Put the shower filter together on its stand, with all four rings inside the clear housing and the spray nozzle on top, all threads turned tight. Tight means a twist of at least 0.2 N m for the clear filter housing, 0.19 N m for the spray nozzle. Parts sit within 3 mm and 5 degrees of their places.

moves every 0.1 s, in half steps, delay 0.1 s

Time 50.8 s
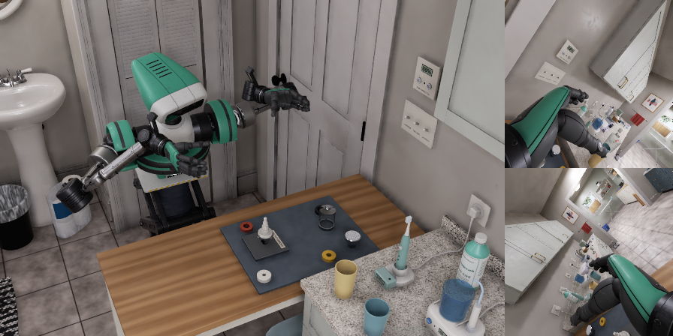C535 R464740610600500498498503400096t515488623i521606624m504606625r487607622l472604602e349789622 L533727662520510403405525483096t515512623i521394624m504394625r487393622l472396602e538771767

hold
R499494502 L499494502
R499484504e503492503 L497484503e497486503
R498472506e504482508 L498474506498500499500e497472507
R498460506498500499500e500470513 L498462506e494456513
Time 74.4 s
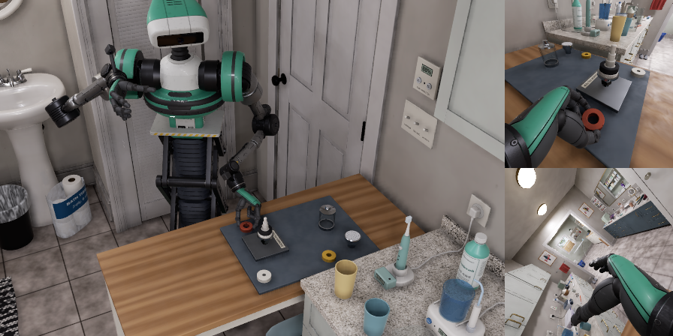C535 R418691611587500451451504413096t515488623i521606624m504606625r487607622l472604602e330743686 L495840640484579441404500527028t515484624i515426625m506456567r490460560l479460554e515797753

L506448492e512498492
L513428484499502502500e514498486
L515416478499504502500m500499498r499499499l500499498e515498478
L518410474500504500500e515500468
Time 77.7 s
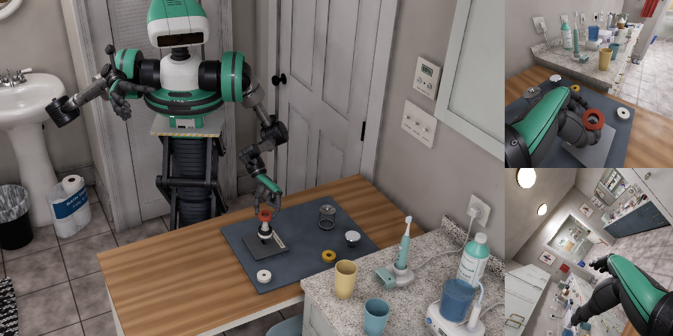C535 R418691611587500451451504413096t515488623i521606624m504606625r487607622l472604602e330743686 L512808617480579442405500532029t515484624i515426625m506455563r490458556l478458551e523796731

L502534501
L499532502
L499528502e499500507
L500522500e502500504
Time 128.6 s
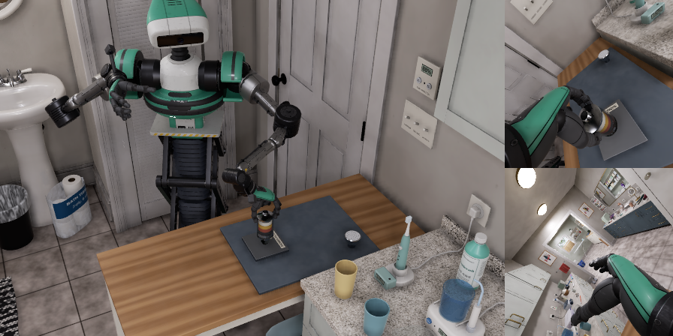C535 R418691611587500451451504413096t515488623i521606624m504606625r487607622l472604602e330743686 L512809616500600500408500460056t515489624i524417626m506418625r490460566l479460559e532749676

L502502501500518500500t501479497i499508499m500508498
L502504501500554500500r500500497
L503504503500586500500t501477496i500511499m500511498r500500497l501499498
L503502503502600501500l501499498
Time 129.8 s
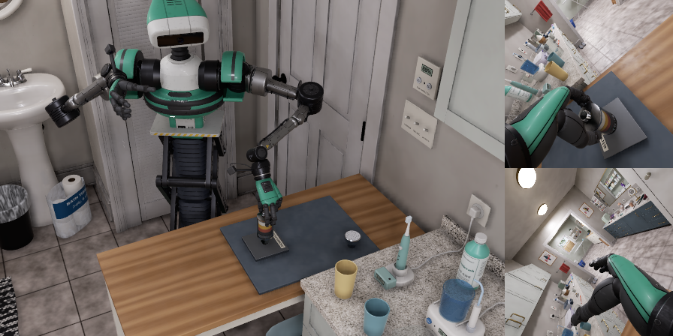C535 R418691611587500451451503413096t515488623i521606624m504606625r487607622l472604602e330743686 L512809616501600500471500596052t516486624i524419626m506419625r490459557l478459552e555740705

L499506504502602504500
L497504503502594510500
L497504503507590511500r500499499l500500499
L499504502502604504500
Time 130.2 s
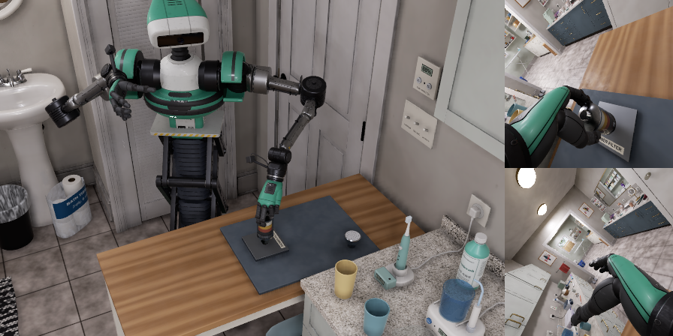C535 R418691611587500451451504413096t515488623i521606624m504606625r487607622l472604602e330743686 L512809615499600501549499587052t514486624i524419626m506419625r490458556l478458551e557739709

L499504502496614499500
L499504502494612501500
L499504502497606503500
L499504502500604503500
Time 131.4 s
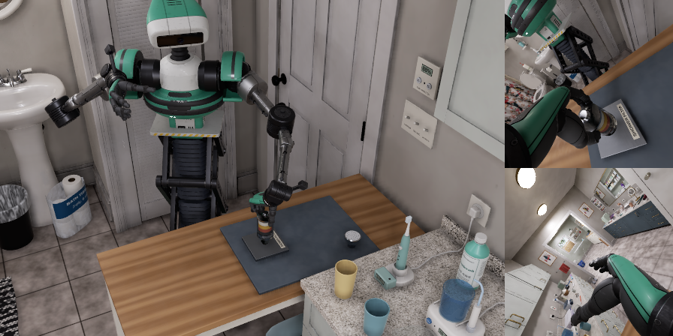C535 R418691611587500451451504413096t515488623i521606624m504606625r487607622l472604602e330743686 L512810615497600500537501407052t514486624i524419626m506419625r490457556l478458551e524747670

hold
L502500501500500500500
hold
hold
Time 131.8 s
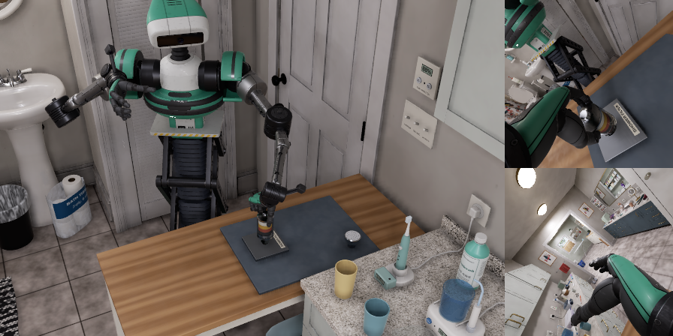C535 R418691611587500451451504413096t515488623i521606624m504606625r487607622l472604602e330743686 L512810615498600500534500406052t514486624i524419626m506419625r490457556l478458551e524747670

hold
hold
L500500500500500500500
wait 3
L502502501502502501500t501485498i499507499m500508499
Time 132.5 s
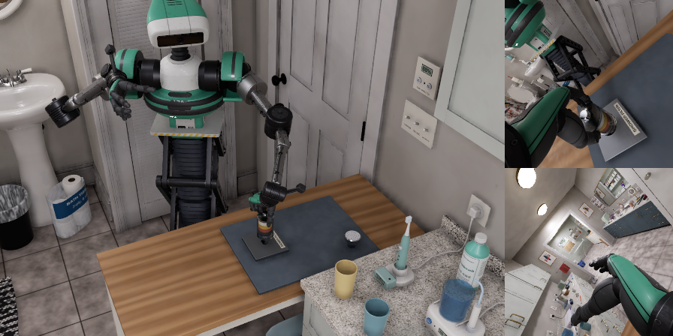C535 R418691611587500451451504413096t515488623i521606624m504606625r487607622l472604602e330743686 L512810615498600499534500406052t514486624i524419626m506419625r490457556l478458551e524747670

L503504503t500497500i500502500m500502500
L503504503503502500500t500501500i500499500m500499500
L502502504503494500500t500501500i500498500m500498500
L500502503501456498500t501501500i500498500m500498500
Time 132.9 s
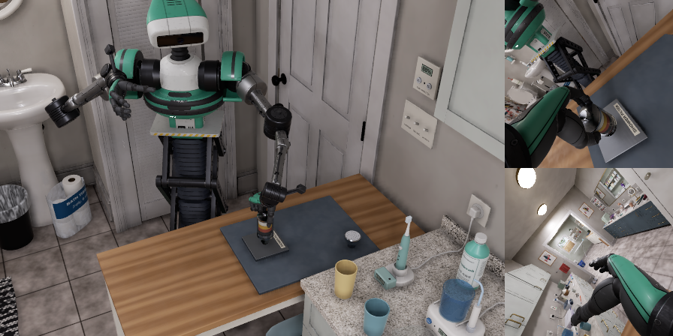C535 R418691611587500451451504413096t515488623i521606624m504606625r487607622l472604602e330743686 L512810615498600501534501406055t514488624i524418626m506418625r490457556l478458551e523747670

L502502501501418498500t501501500i500497500m500497500
L502500501501398498500t501507500i500493500m500494500r500501502l500501501
L500498503501394498500t501508500i500495500m500496500r500502506l501502505e580502567
L499498504503394500500t501505500r500501505l500501504
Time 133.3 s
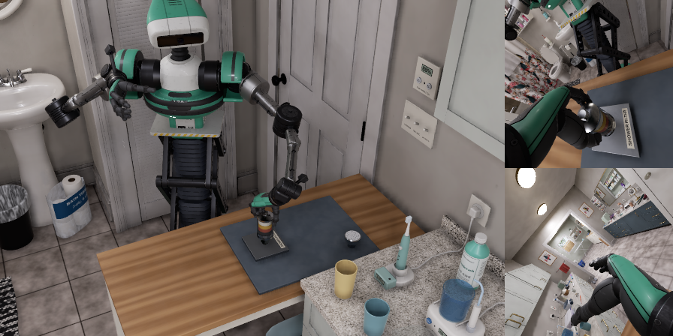C535 R419691610587500451451504413096t515488623i521606624m504606625r487607622l472604602e330743686 L512810615499600501587501450067t515494624i524412626m506412625r490459558l478460552e536749680

L497498503503392500500r500501503l501502504
L497498500501392498500r500500502l501501504
L499498502501394498500l501501504
L499498502500398500500r500500502l500499503e551462580
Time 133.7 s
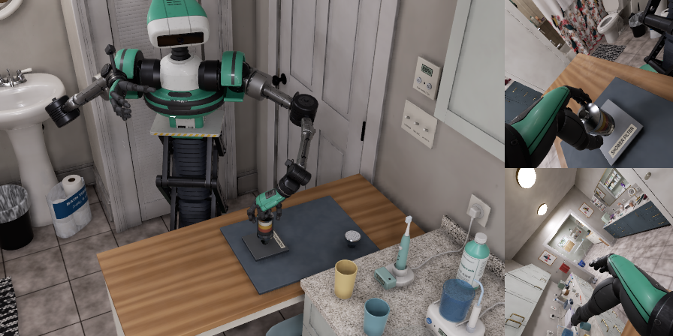C535 R418691611587500451451504413096t515488623i521606624m504606625r487607622l472604602e330743687 L512811616499600502596500527068t515495624i524412626m506412625r490459562l479461558e551747698

L499498502500400500500r500500502l500500502
L499498502501408498500l500500501
L497498500500420497500r500500502
L497498500498426499500
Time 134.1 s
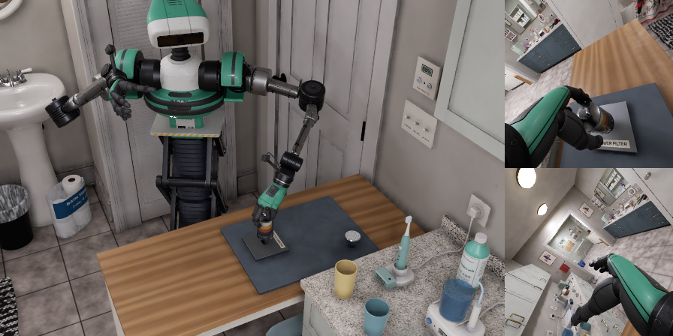C535 R418691611587500451451503413096t515488623i521606624m504606625r487607622l472604602e330743686 L512810616499600502558499581068t515495624i524412626m506412625r490459564l479461560e557740709

L499498502500426500500r500500502
L500498500501426498500
L501498498500424497500
L500498497500414497500
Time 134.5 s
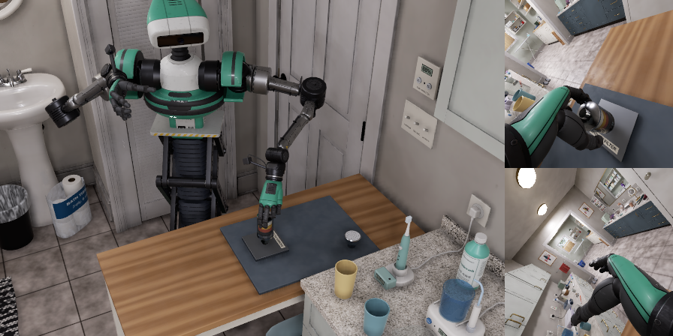C535 R418691611587500451451503413096t515488623i521606624m504606625r487607622l472604602e330743686 L512810616498600502514498599068t515495624i524412626m506412625r490459566l479461560e558740711

L500498497500404497500
L501498498500398497500
L501498498503394497500e463530432
L500498500503392497500
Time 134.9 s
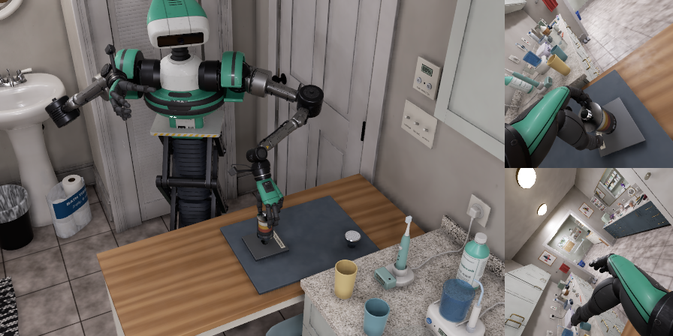C535 R418691611587500451451504413096t515488623i521606624m504606625r487607622l472604602e330743686 L512810616497600500446498584068t515495624i524412626m506412625r490459566l479461560e555744704

L500498500503392497500
L499500502504394498500
L499500502505394497500e436528433
L497500503505394497500e436516436
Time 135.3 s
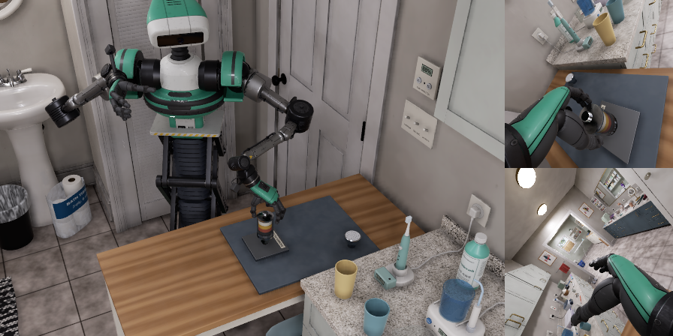C535 R418691611587500451451504413096t515488623i521606624m504606625r487607622l472604602e330743686 L512810616497600500402497519068t515495624i524412626m506412625r490459566l479461560e544751689

L497500503504400498500e445484441
L499498502504434498500
L502494501503474500500
L500500503
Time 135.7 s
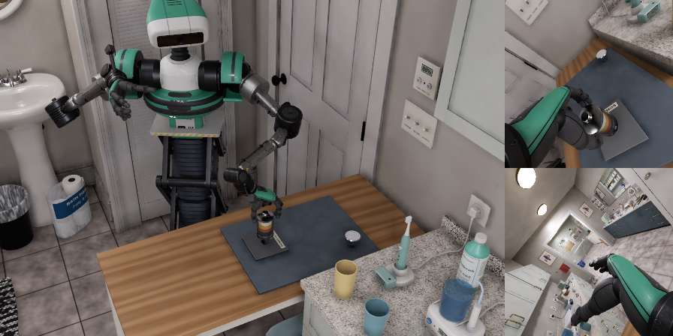C535 R418691610587500451451504413096t515488623i521606624m504606625r487607622l472604602e330743686 L512810616498600501408498461068t515495624i524412626m506412625r490459566l479461560e533750677

hold
Lt500497500i500501500m500502500
L497498497500500497500t500492500i500507500m500508500
L495498496498500496500t500488500i500511500m500511500
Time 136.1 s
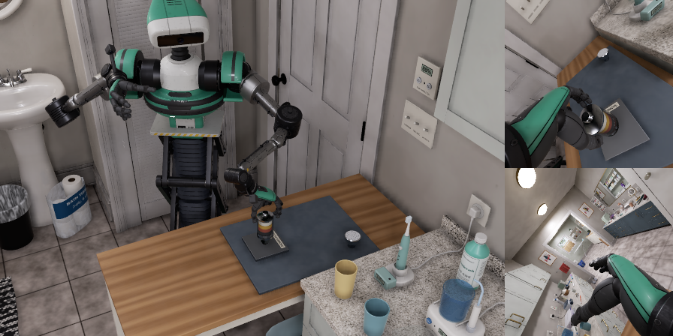C535 R419691611587500451451504413096t515488623i521606624m504606625r487607622l472604602e330743686 L512810616498600501408498461066t515494624i524412626m506413625r490459566l479461560e533750677

L496498499498500496500t500495500i500510500m500505500
Lt500502500i500505500m500505500
L500498500500502500500t500494499i499503499m500503499r500500499
L500500500500506500500t501485499i499507499m500507499r500500497l500500498
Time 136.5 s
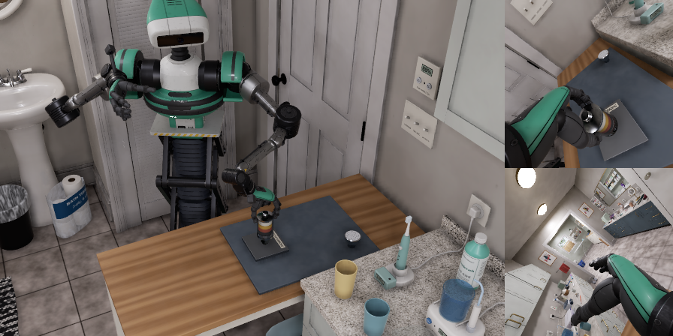C535 R419691611587500451451504413096t515488623i521606624m504606625r487607622l472604602e330743686 L512810616500600500408500461055t515490624i524420626m506420625r490459566l479461560e532750677

L498502499500538500500t501477497i499510499m500510498l501500497
L500504500502578501500t501478497i499510499m500510498r500500497
L500504500500598503500t501477496i499512498m500512497r499500497l501499497
L502504501500600503500
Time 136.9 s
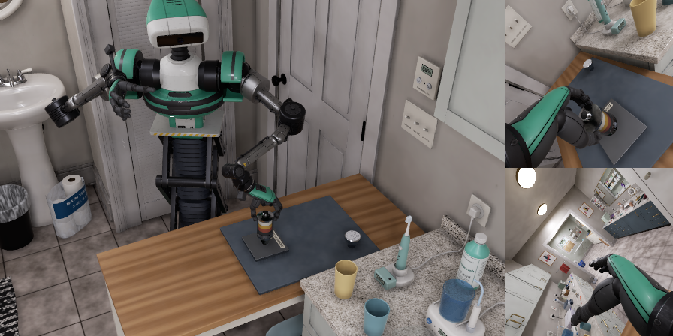C535 R418691611587500451451504413096t515488623i521606624m504606625r487607622l472604602e330743686 L511810616500600500400500508052t515487624i524420625m506420625r490459562l479461556e539747683

L500504500500602503500r500500497l500500498
L499504502502602501500i499512499r500499497l500500498
L499506502500602500500
L499506502500602503500r500499497l500499498
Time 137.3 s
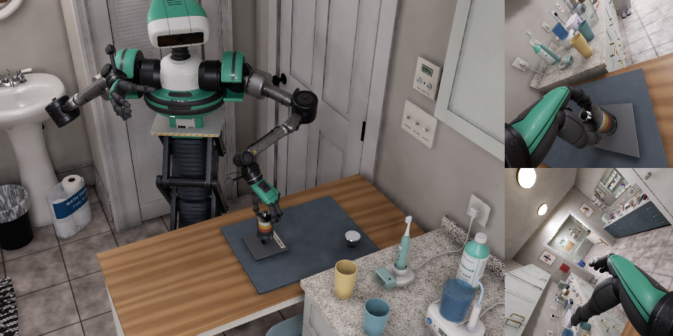C535 R419691611587500451451503413096t515488623i521606624m504606625r487607622l472604602e330743686 L512810616500600501427500568051t515487624i524420625m506421625r490459559l479460554e548744693

L497506503502602504500
L497506503503602503500
L497506503503604503500r500499499l500499499
L498506506502602504500
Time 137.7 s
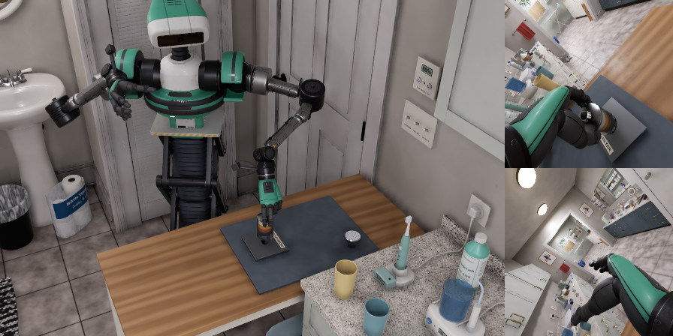C535 R419691611587500451451503413096t515488623i521606624m504606625r487607622l472604602e330743686 L512810615501600501504499600051t514486624i524420625m506420625r490458557l478459552e557739709

L496506505502594510500
L496504505507588513500
L499504504505598507500
L502506501496614499500
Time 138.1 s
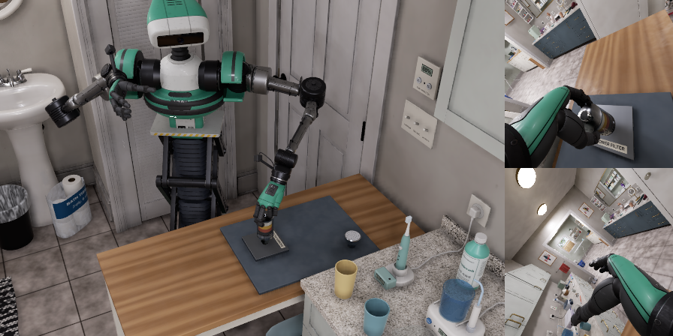C535 R418691610587500451451504413096t515488623i521606624m504606625r487607622l472604602e330743686 L512810615498600502567500574051t513486624i524420625m506420625r490458557l478459552e556739707

L502506501494616501500
L502506501499608502500
L502506501500600503500
L503504503502574504500
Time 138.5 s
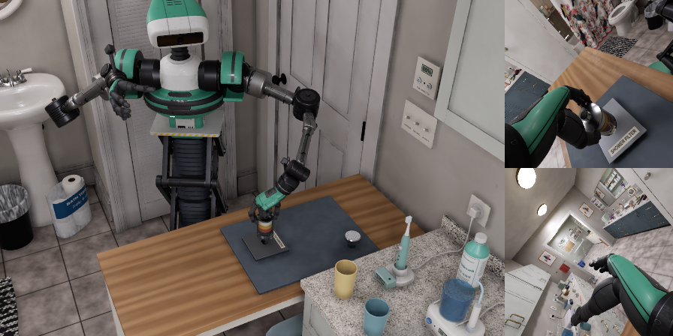C535 R418691611587500451451504413096t515488623i521606624m504606625r487607622l472604602e330743686 L512810615499600498600501502051t514486624i524420625m506420625r490458557l478459552e548745693

L500500500500500500500
hold
hold
hold
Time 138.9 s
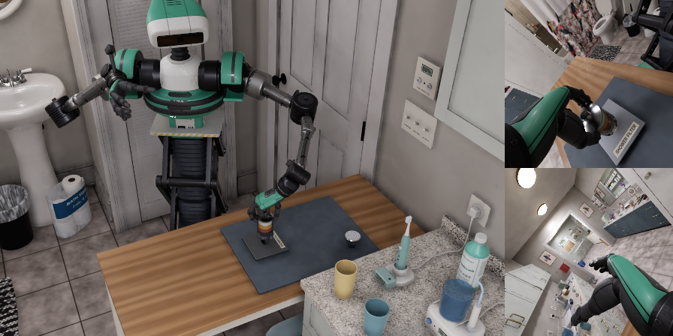C535 R418691611587500451451503413096t515488623i521606624m504606625r487607622l472604602e330743686 L512810615499600498600501502051t514487624i524420625m506420625r490458557l478459552e548746693

hold
hold
L503502500500516500500
L503502500500542500500
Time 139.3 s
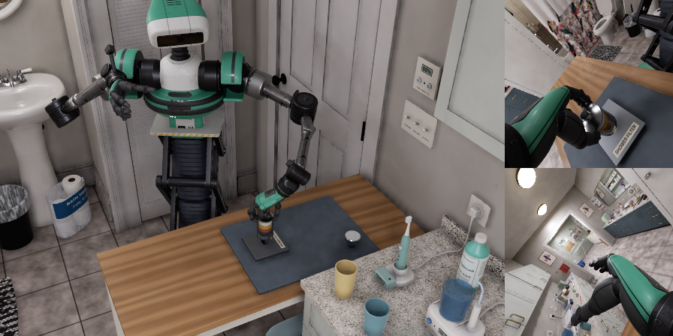C535 R418691611587500451451503413096t515488623i521606624m504606625r487607622l472604602e330743686 L512810615499600498600501497051t514486624i524420625m506420625r490458557l478459552e547746692

L503502500500558500500
L501504498500562500500
L501504498498566499500
L503504500498574499500
